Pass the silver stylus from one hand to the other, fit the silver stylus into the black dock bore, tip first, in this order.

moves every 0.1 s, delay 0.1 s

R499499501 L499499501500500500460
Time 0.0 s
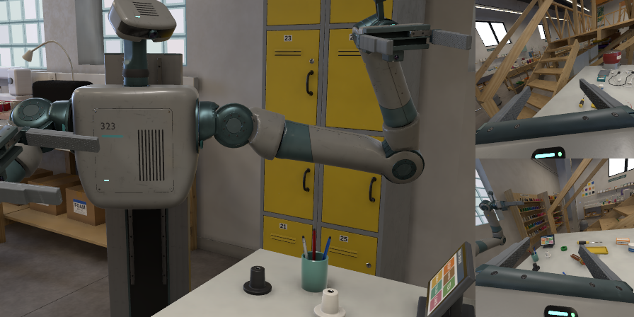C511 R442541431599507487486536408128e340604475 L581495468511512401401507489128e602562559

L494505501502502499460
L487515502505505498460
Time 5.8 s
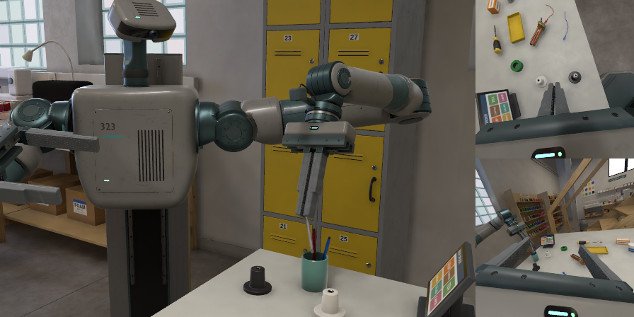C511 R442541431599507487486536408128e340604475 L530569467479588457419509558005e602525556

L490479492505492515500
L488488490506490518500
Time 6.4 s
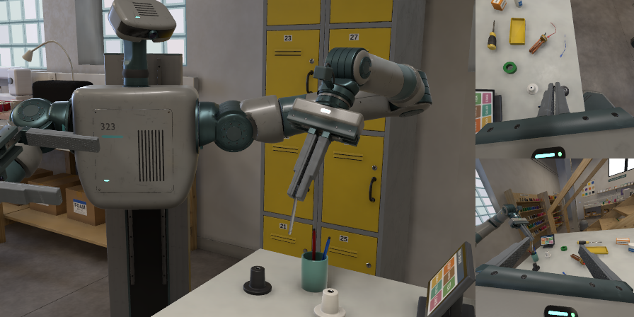C511 R442541431599507487485536408128e340604475 L525560461460583461413478543005e602521555

R507500504506502497460 L487493489507490520500
R513501506511504495460 L487493489506489520500
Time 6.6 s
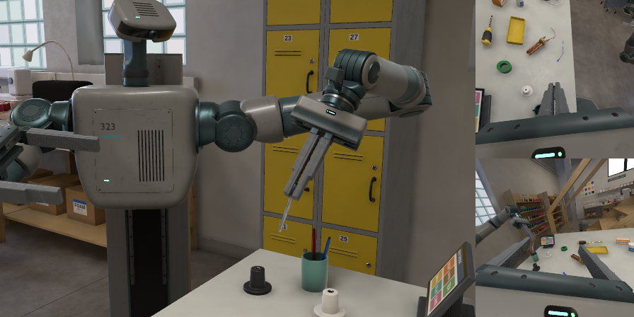C511 R442541431599507487485537408110e340604475 L523559459452579462414465537005e602521554

R519501507516505494460 L488492489506489520500
R522501508518506493460 L488492488507489520500
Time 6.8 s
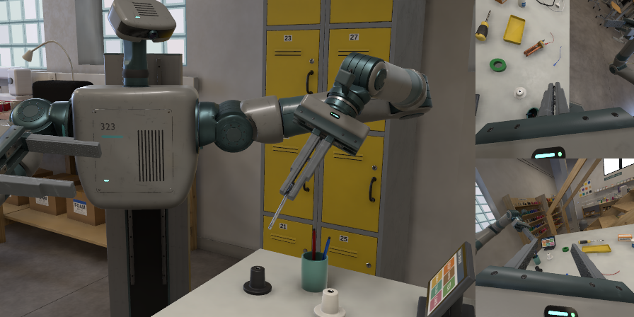C511 R445541432599505485484544412072e341606476 L520558457445574462417453530005e602522554

R523502508519507492477 L488492488507490520500
R523502509520507491500 L488492488507490519500
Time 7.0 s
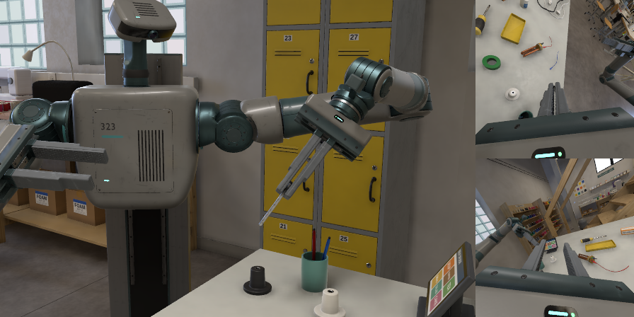C511 R449542433598503481483555418034e344608476 L519557455439569461421442522005e602524554

R523502509520507491500 L488492488506489519500
R524502508520507491500 L488491488506489520500
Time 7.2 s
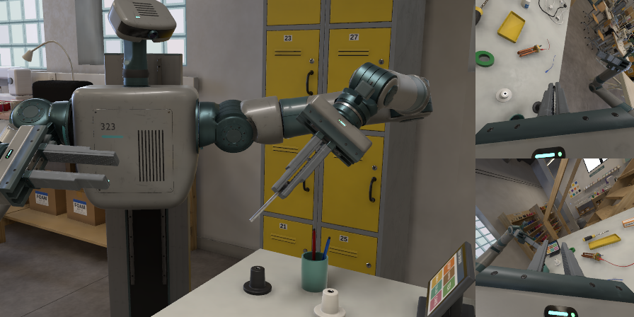C511 R453542434597500477483565426034e348611478 L517556452433563460428433514005e602524553

R524502508520507492500 L488491488507489520500
R524503508520507492500 L489491487507489520500
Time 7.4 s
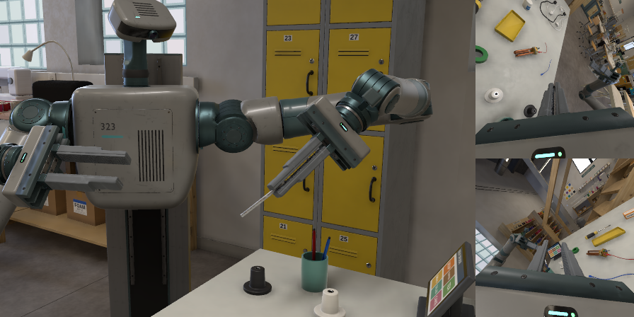C511 R458543435596498473483575436034e353615479 L515555450429556458436424507005e602526553

R523502508520507492500 L489491487507489520500
R523503508520507492500 L489491487506489520500
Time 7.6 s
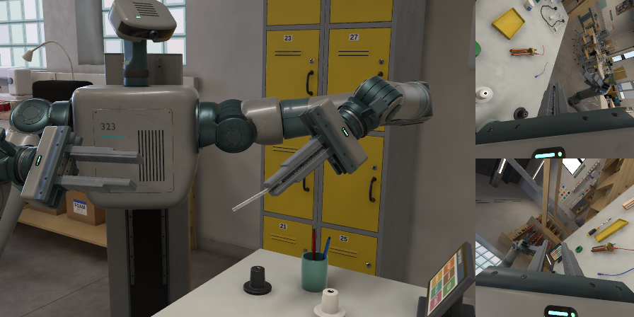C511 R462544437595497469485583446034e360618480 L513553447425549456445416499005e602526553

R523503509520507492500 L490491488506489520500
R524503509520507492500 L490491488506490520500
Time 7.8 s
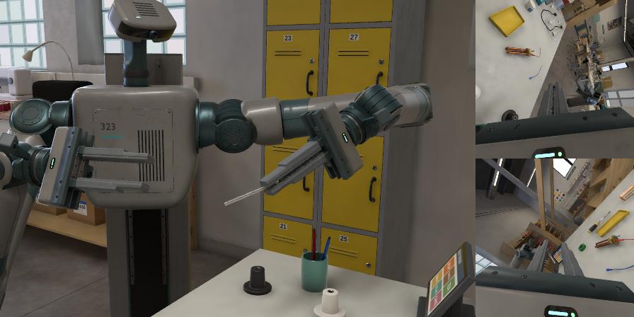C511 R467544438593497464487590458034e368621482 L511552445423542452456410492005e603527553

R523503508520507492500 L490491487507490520500
R523503508520507492500 L491491487507490519500
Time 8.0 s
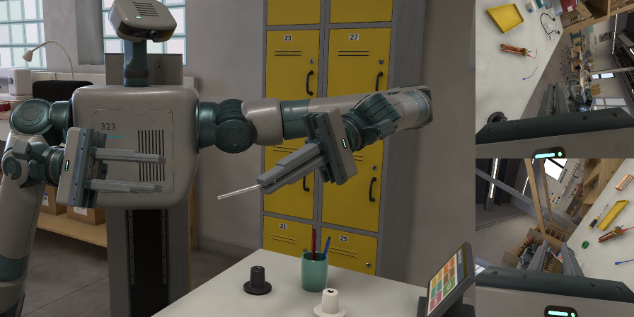C511 R471545439592497460490595470034e377623484 L509551443421534449468406486005e603529552

R522503508520507492500 L491491487507489519500
R520503508517506493500 L492492489506490517500
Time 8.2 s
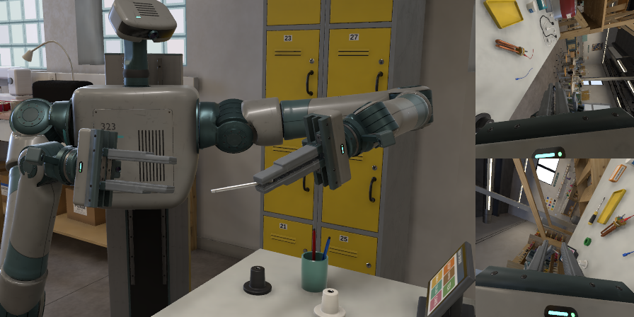C511 R475546441590498456494598482034e386625487 L508549440421527445481404480005e603529551

R516502506514505494500 L493494491505492514500
R511501505510503496500 L495495494503495510500
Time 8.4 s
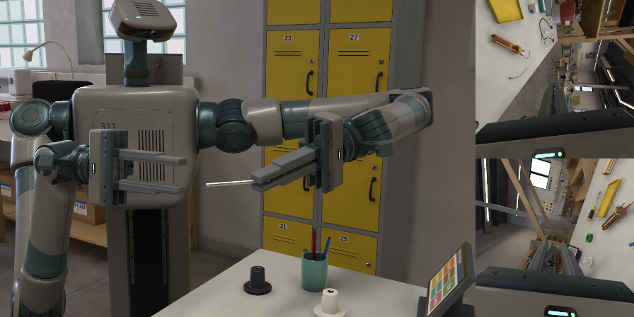C511 R479547442588499453497600493034e395627491 L507548438422521442492403476005e603529550

R506500503506502498500 L497497497501497506500
hold
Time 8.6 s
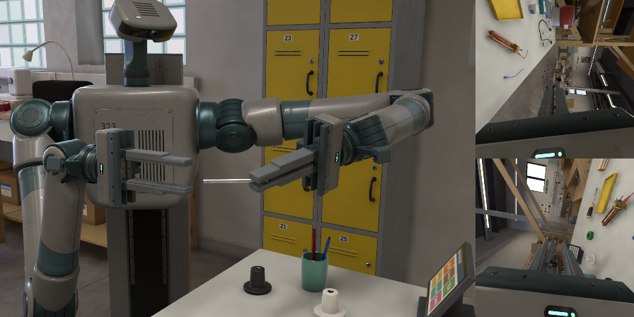C511 R481547442587500451500600499034e401627494 L506547436422517440499403474005e603530550

hold
hold
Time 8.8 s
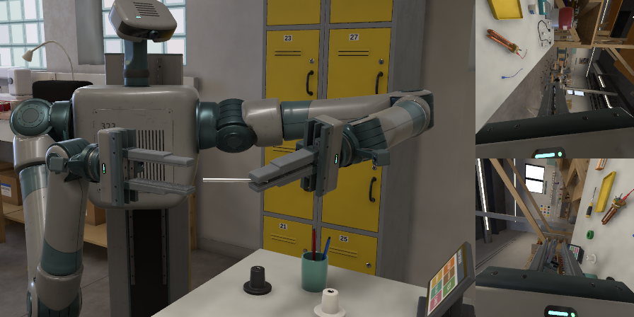C511 R481547442587500451500600500034e403627494 L506547436422516439500403474005e603531549

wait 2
R498499502
hold
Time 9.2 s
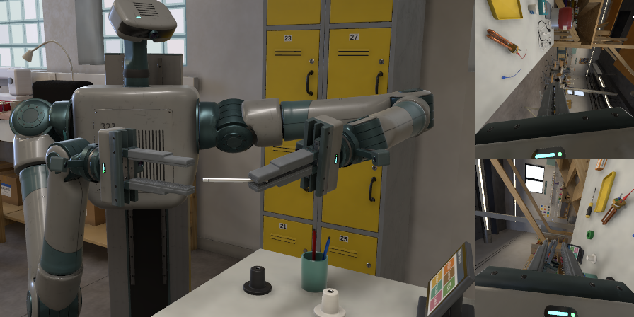C511 R481547442587500451500600500034e403627494 L506547436422516439500403474005e603531550

hold
hold
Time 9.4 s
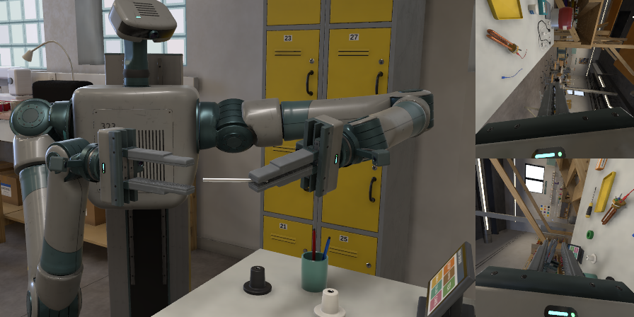C511 R481547443587500451500600500034e403627494 L506547436422516439500403474005e603531550

hold
R508498496
R517498491e503494495
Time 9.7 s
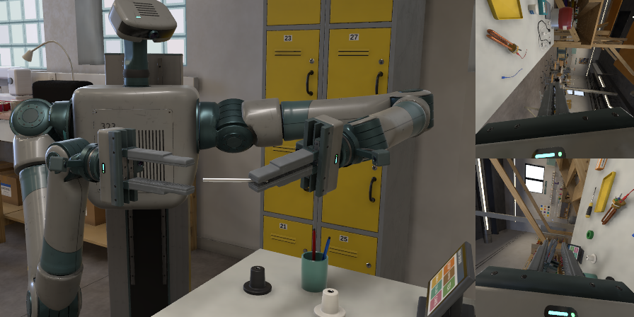C511 R481547443587500451500600500034e403627494 L506547436422516439500403474005e603531550

R523498488500501500500e499492490
R522500488e499492490
